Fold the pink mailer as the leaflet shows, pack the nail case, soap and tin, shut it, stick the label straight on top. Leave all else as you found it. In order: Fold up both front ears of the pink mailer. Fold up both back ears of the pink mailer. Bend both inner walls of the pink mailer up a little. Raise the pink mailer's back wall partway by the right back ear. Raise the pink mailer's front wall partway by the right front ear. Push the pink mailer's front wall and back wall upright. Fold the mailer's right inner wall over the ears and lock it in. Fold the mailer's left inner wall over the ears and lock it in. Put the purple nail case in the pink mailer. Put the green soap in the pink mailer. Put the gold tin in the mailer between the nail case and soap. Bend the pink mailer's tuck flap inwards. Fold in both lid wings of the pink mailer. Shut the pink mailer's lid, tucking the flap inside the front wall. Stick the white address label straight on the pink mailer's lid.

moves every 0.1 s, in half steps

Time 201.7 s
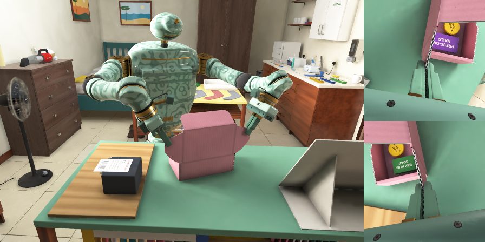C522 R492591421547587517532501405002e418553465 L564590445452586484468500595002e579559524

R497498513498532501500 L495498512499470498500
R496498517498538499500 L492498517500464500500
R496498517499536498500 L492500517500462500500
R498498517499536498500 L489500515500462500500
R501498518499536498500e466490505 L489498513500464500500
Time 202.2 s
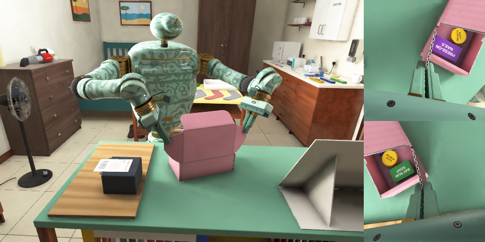C522 R492591424550587500501500400002e406554466 L562590449461587469439501579002e588566534

R500498516502536499500 L489498513501464502500
R502498516502536499500 L488498511501464502500
R503500518498538501500 L487500512498464501500
R503498518496538499500 L485498514496464499500
R503498520496536499500 L485498514496464499500
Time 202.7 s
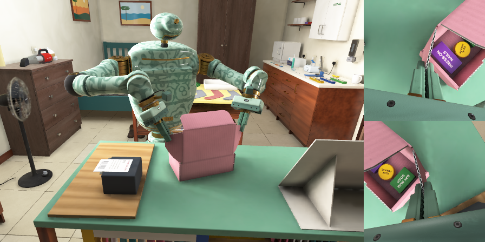C522 R492591429547586482466498406002e400551467 L559590452473586456416502554002e593568541

R505500519498536499500 L485500512496464501500
R506502517497536497500 L486502510496464501500
R506502517497536497500 L484502508496464501500
R508500516497536497500 L484500508496464501500
R508500516497536497500 L484500508496464501500
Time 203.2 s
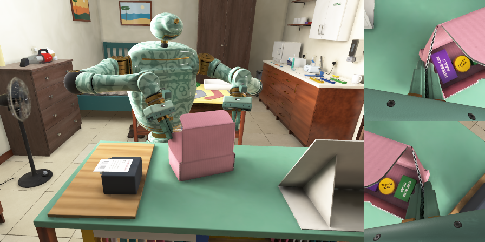C522 R494592433540584464437497423002e401549467 L555591454490584446403504523002e594569543

R510500516497536495500 L483500506495464503500
R510500514497536495500 L483502505495464503500
R510502516495536495500 L483502505494464502500
R510504516494536493500 L483504506492464502500
R510504516491536490500 L481504507488464501500
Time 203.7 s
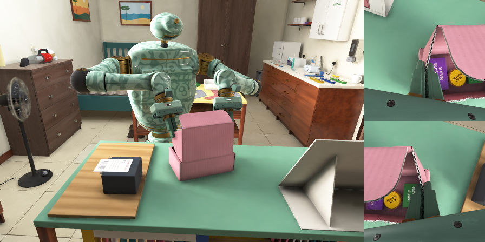C522 R497592437529581448414498449002e408547465 L550591456509580441401503488002e592569539

R508506516487534491507 L482506509484466500500
R507512519481530489500 L482512511477470500500
R504518522476524486500e529512499 L483518515470478497500e493528506
R498522523469514485500 L487522520466488494500
R495522522465504486500 L491522521465496491500
